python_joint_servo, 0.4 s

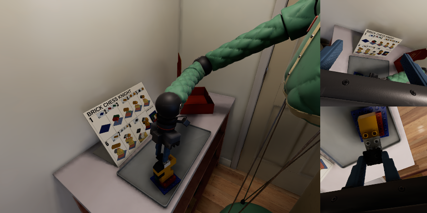R joints 59 3 -93 104 -127 84 29, 496 305 982, 6 17 -98, -95 31 0, 30. L joints 6 66 32 123 -88 84 28, 607 543 1471, 65 -41 -64, -15 -89 42, 110. Torso joints 914. Camera 264 652 1437, 48 -72 -50, -85 -53 -4
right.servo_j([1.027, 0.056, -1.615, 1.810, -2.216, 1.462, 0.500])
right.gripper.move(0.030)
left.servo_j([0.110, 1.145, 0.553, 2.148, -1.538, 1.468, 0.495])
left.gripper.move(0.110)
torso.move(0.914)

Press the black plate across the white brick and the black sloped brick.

right.servo_j([1.023, 0.048, -1.620, 1.800, -2.223, 1.456, 0.500])
right.gripper.move(0.000)
